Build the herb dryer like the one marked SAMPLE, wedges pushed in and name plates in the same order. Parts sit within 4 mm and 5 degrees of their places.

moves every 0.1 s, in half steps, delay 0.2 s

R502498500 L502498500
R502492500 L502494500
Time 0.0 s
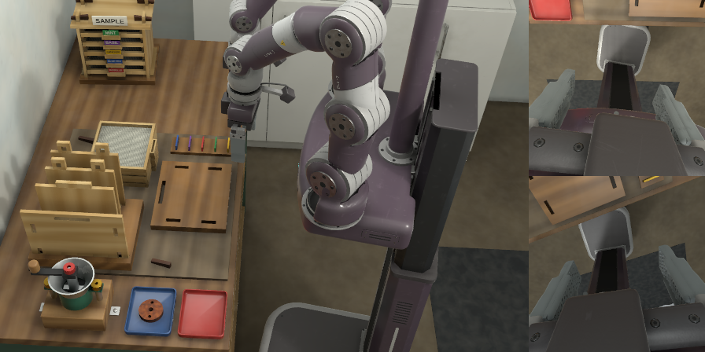C546 R500791593500600500520500598094e546682594 L502776537500600500520500598094e546678503

R502480500e502482500 L500480500e500482500
R500464500e500464500 L500462500e500464500
R500454500e498456500 L502454500e500456500
R502458500e498458500 L502458500e500458500
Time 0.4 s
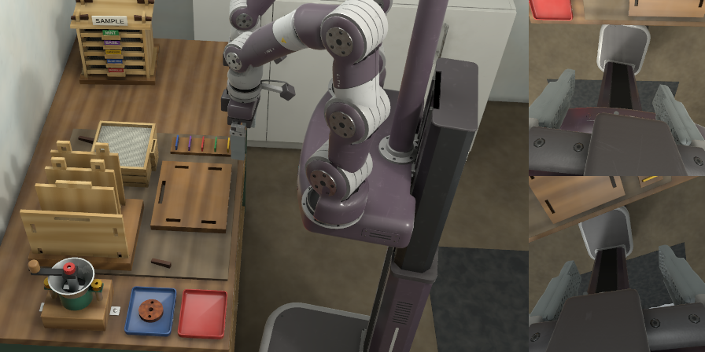C546 R500787593500600500520500598094e547678594 L502772537500600500520500598094e547674503

R502470500e494464499 L502470500e497464503
L502486500e497480503
R500496500
hold
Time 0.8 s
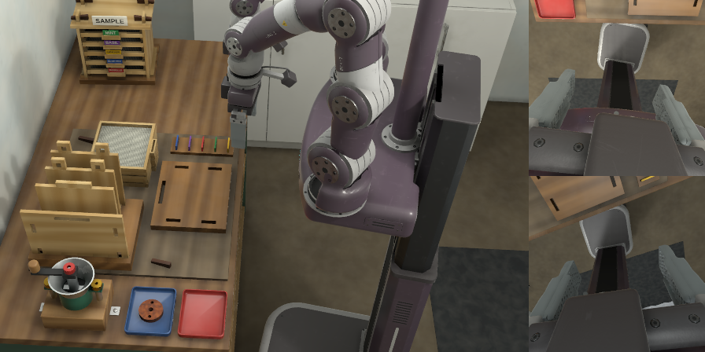C546 R500781593500600500520500598094e546671594 L502765537500600500520500598094e546667503

hold
hold
E498500
E483501
L500498500 E456503
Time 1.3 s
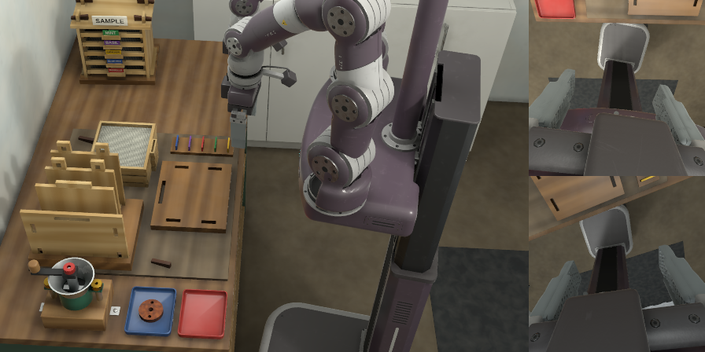C546 R500781593500600500520500598094e546671594 L502765537500600500520500598094e546667503

E423506
E392508
E367510
E352510
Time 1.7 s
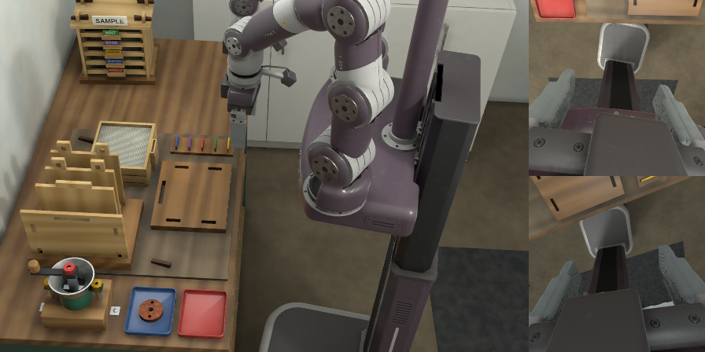C546 R500781593500600500520500598094e546671594 L502765537500600500520500598094e546667503

E347511
E354510
E371509
E398507
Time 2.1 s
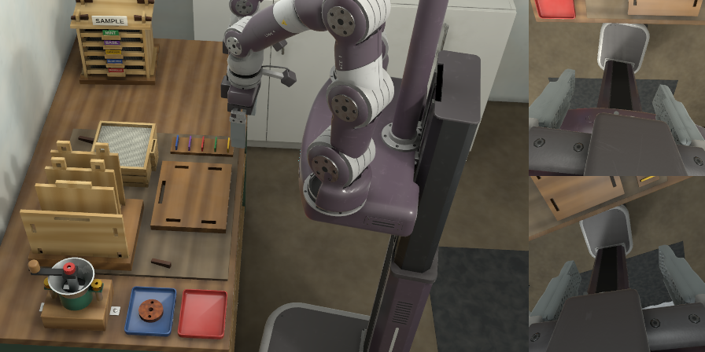C546 R500781593500600500520500598094e546671594 L502765537500600500520500598094e546667503

E433505
hold
hold
hold
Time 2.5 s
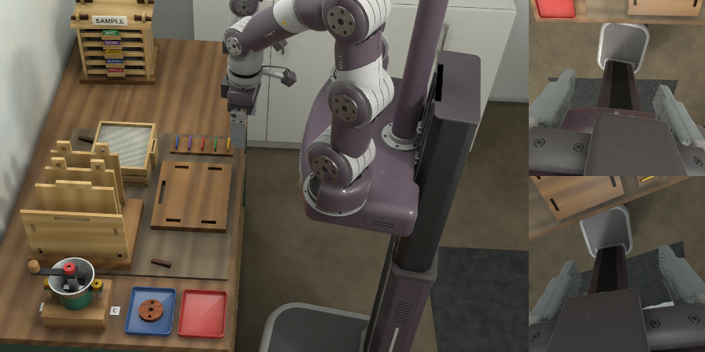C546 R500781593500600500520500598094e546671594 L502765537500600500520500598094e546667503

hold
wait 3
B500500502
B499498506
B497496512
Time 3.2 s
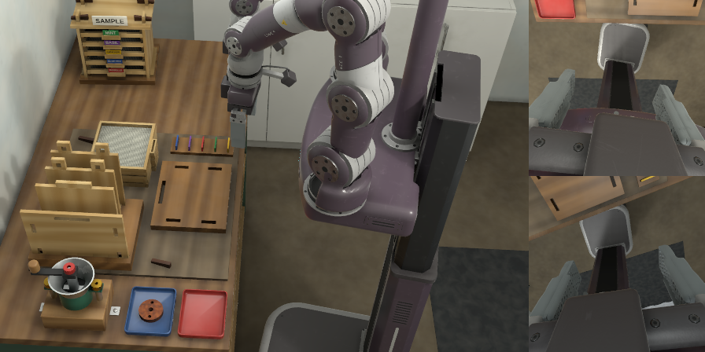C546 R500781593500600500520500598094e546671594 L502765537500600500520500598094e546667503

B496494519
B495493526
B494491532
B493488538
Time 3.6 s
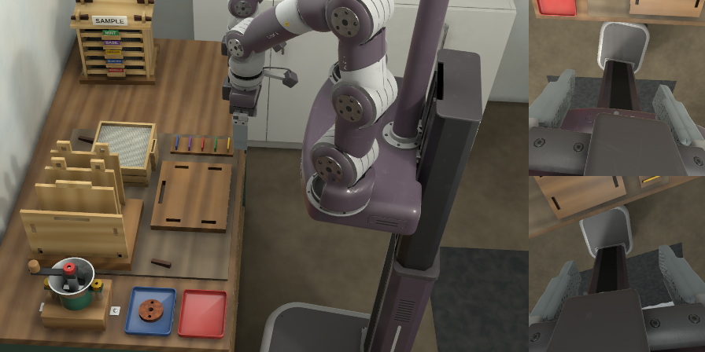C546 R500781591500600500516500599094e545671594 L504765536500600500516500599094e550667504

B492486544
B491485549
B490484555
B489483559
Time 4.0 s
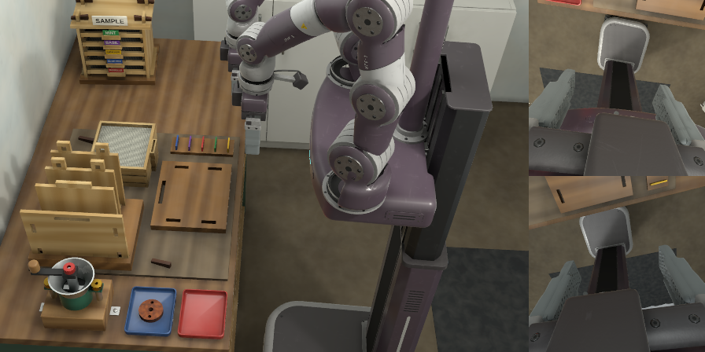C546 R499781587500600501504499600094e544671595 L509765532500600500504500600094e560667506

B488481564
B487479568
B487478572
B486477576
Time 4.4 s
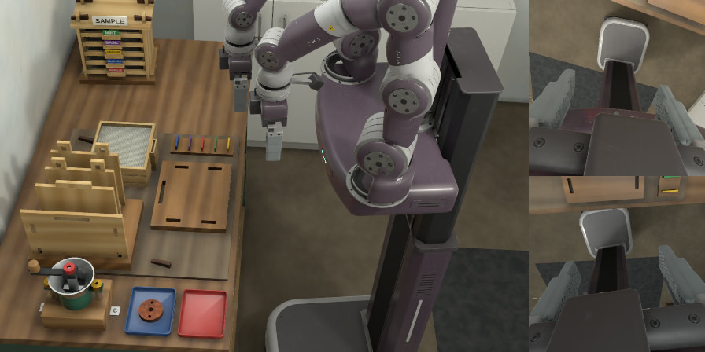C546 R498781580500600501486499599094e541671596 L519765527500600501486500599094e574667512

B486476579
B485475582
B485475584
B485474585
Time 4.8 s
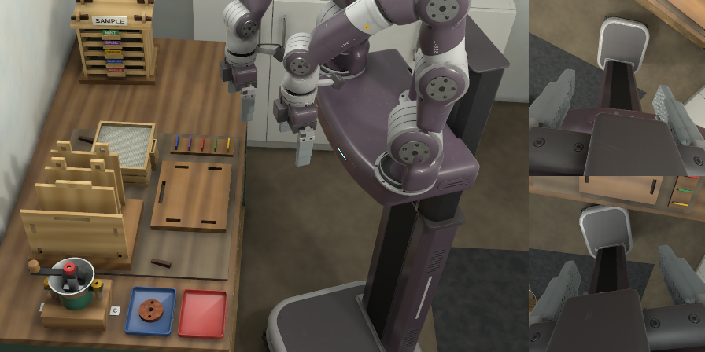C546 R500781571500600501464499593094e537671596 L532765525500600500464500593094e589667522

B485473586
B485473587
B485474587
B485474587
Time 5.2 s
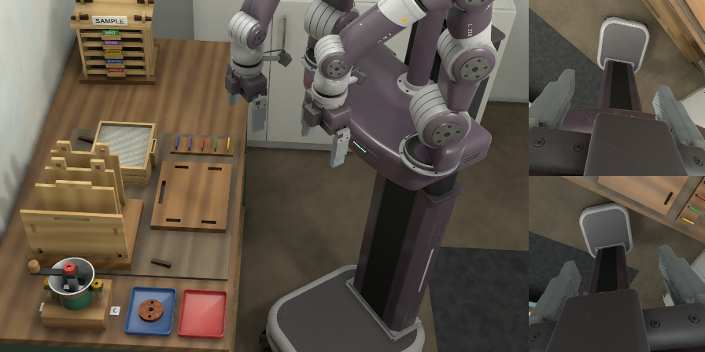C546 R504780562500600501442499581094e534671596 L546765525500600500442499581094e602667537

B484474586
B485474585
B485475583
B486475581
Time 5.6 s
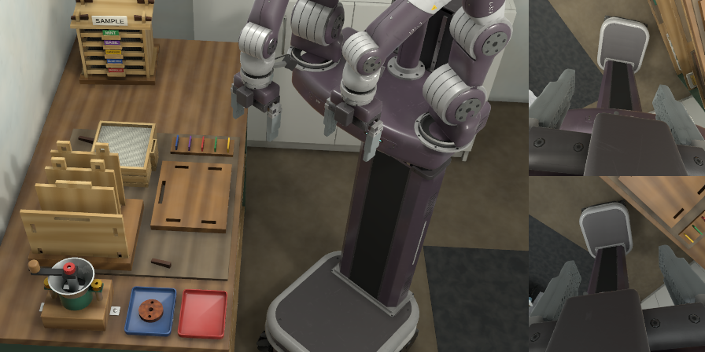C546 R510781554500600500423499564094e530671594 L560765529500600500423500564094e611667554

B486476578
B486477575
R500500500 B487479571
B488480567
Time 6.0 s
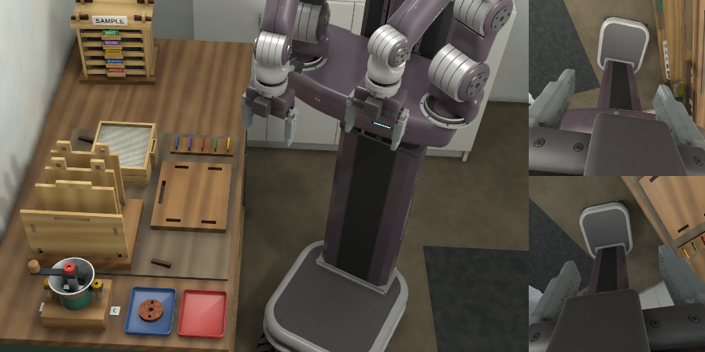C546 R517781548500600500410500544094e527671592 L571765536500600500410500544094e615667572

B489481563
B489482558
B490484554
B491486548
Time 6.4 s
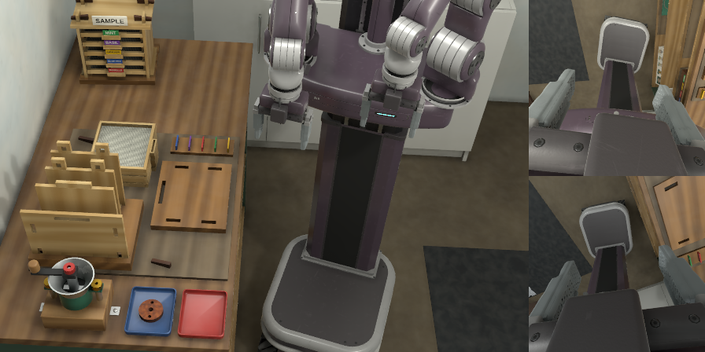C546 R524781545500600500403500525094e525671590 L580765543500600500403500526094e616667587

B492487542
B493489537
B494491531
B495493524
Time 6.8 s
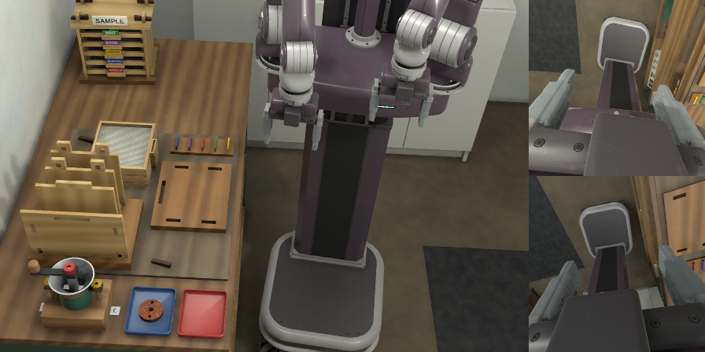C546 R529781543500600500401500512094e524671588 L584765550500600500401500512094e614667597

B496495518
B498497511
B499498505
hold
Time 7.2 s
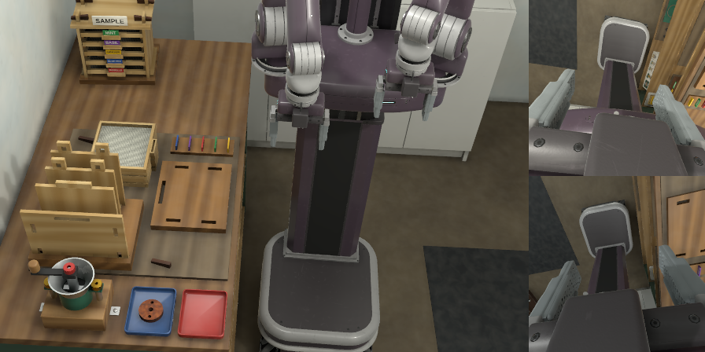C546 R531781543500600500400500505094e524671588 L586765553500600500400500505094e613667601

hold
hold
hold
R478502505500492500460
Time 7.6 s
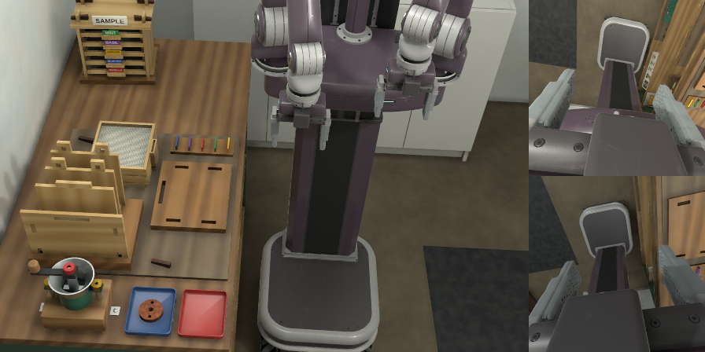C546 R531781542500600500400500505094e524671588 L586765553500600500400500505094e613667602

R453506510502482500460
R421510513502472502460
R394514517501462504469
R372518521503454505500
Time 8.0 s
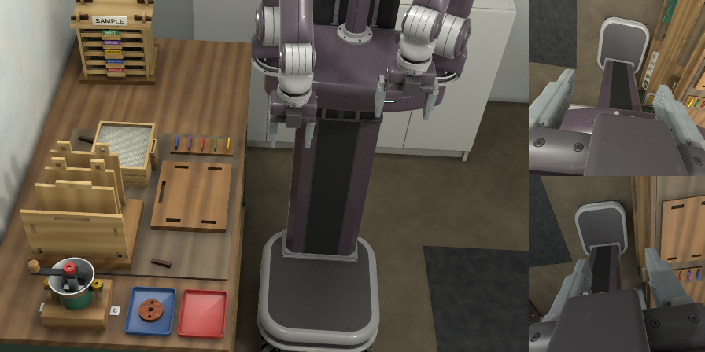C546 R522782544499600501400499493054e521671588 L586765553500600500400500505094e613667602

R361520525503450505500
R357520524503448505500
R357520526505448507500
R357518526504448509500
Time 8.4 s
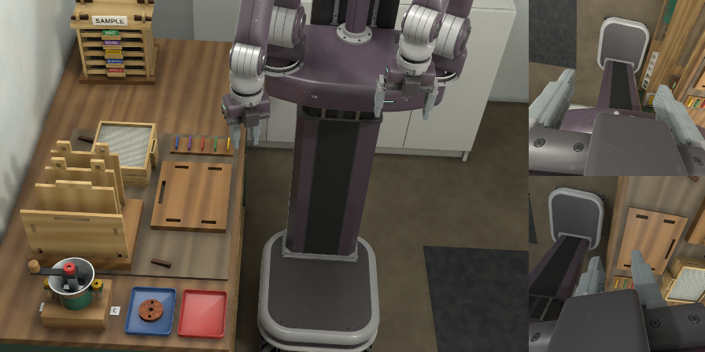C546 R495786548498600502409499459034e511673585 L586765553500600500400499505094e613667602

R357520526504446509500
R357520526505446507500
R357520526503448507500
R357520524503448507500
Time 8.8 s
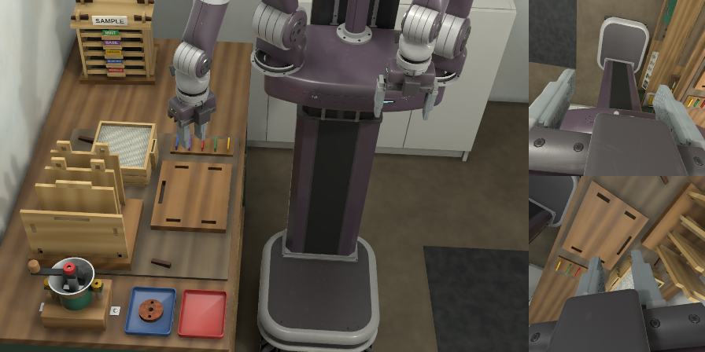C546 R465791553494600503431498427034e496678582 L586765553499600500400499505094e613667602

R357518524504448509500
R357518524504448509500
R361518525503448507500
R372518523503452507500
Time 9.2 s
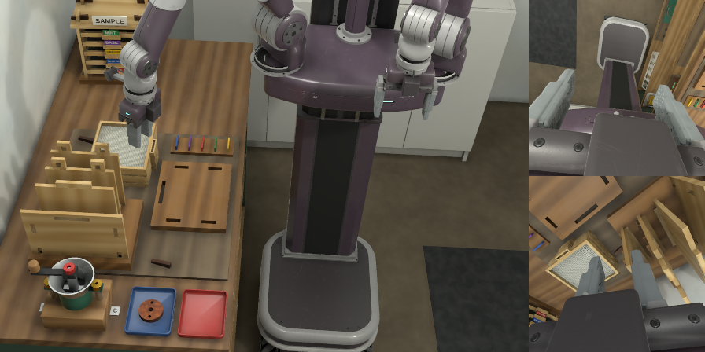C546 R435795558490600502463499407034e479686581 L586765553500600500400500505094e613667602

R389516520503458507500
R417510514503468507500
R446504511501480504500
R474500507502490502500
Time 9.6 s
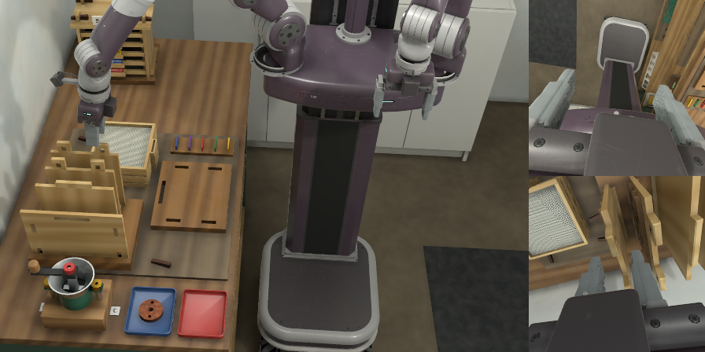C546 R412799561488599501492500400034e466696583 L586765553500600500400500505094e613667602

hold
hold
R502498500500500502500
hold
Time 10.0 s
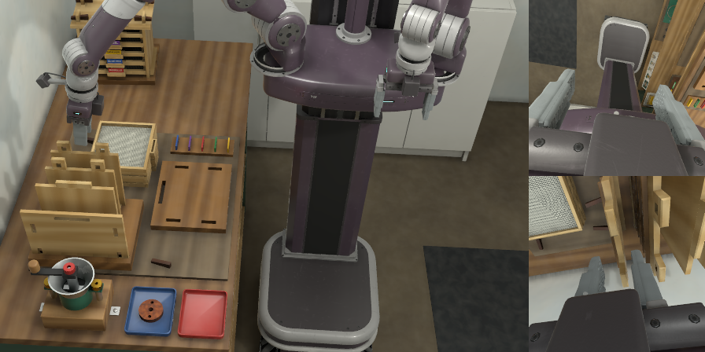C546 R408799562487599501497501400034e464697583 L586765553500600500400500505094e613667602

R502498500
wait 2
R504496501
R506496501
hold
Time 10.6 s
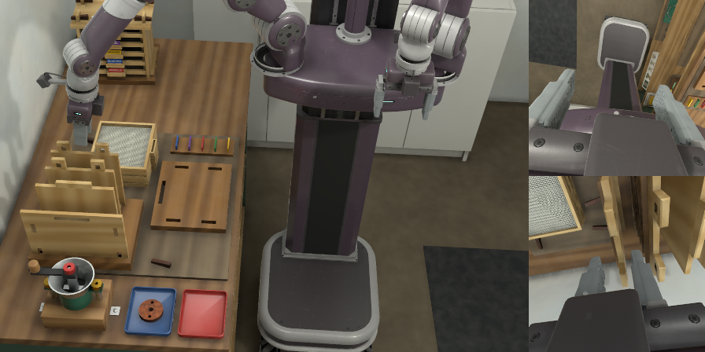C546 R408799562487599501497500400034e464697583 L586765553500600500400500505094e613667602

hold
hold
R498516500
R496538499
R496552499
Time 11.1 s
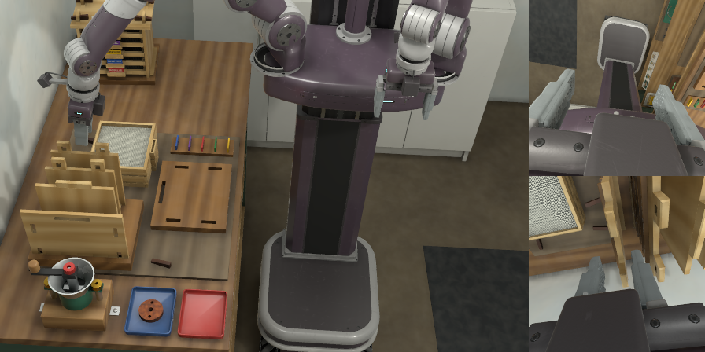C546 R408799562486599501497500400034e464698583 L586765553500600500400500505094e613667602

R494554499
R496544499500498502500
R498532502
R500524502
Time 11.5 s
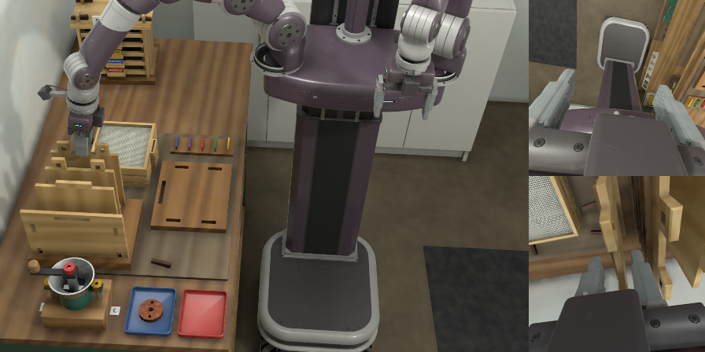C546 R407810561487599501497500400034e459705581 L586765553500600500400500505094e613667602

R500520502
hold
R502502500
hold
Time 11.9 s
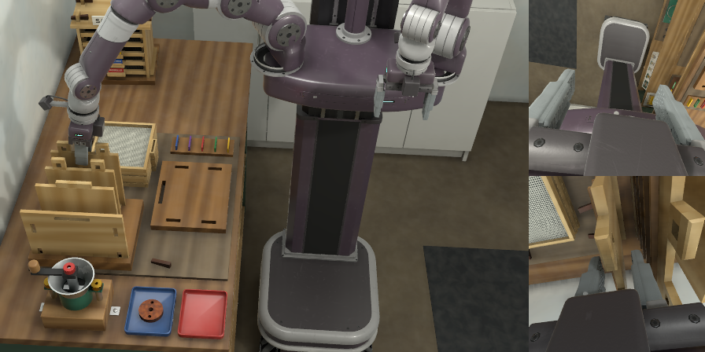C546 R406816562486599501498500400034e457708581 L586765553500600500400500505094e613667602

R502498500500500500466
hold
hold
hold
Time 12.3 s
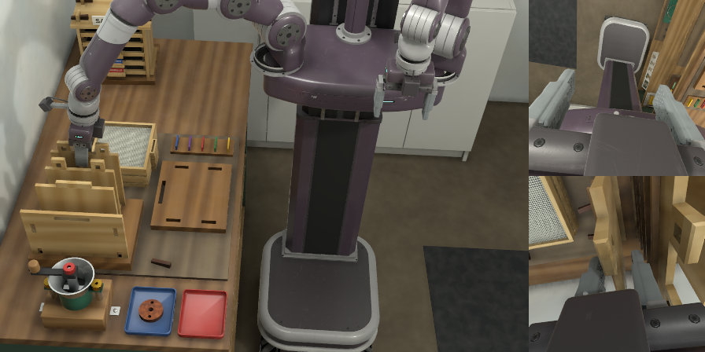C546 R406816561486599501498500400017e457709581 L586765553500600500400500505094e613667602

hold
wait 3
R504480501
R506458501
R512434503
